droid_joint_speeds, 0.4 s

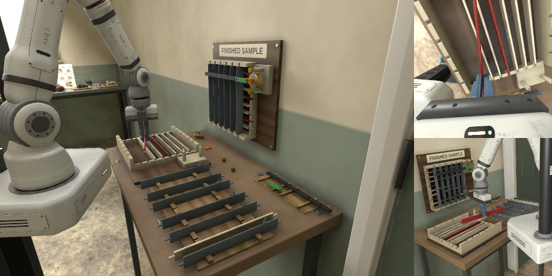R joints -54 16 136 -1 28 -46, 271 286 99, 1 -1 -100, 98 18 1, 4. Torso joints 518. Base. Camera 493 -622 423, 1 94 -34, 100 -2 -3

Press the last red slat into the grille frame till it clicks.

[-0.44, 0.25, -0.22, 0.01, -0.02, -0.15, 1.00, 0.000, 0.000, 0.000, 0.000]
